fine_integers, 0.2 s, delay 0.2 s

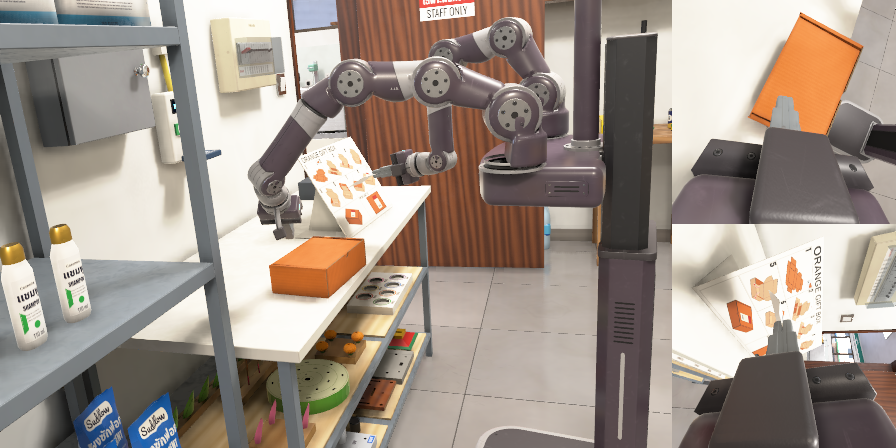R 539 -246 988, 96 -20 -22, 21 -4 98, 0. L 596 197 934, 21 -63 -75, -95 -31 0, 0. Base. Camera -172 1415 1339, 45 -85 -27, -89 -44 -9
53885,-24609,98802,14718,12006,9613,24,59558,19688,93437,21083,-15290,8032,0,0,0,0

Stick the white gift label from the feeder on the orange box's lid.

54390,-14724,100206,14349,12556,10153,0,59904,19149,93408,20968,-15398,8063,0,4,-6,-1
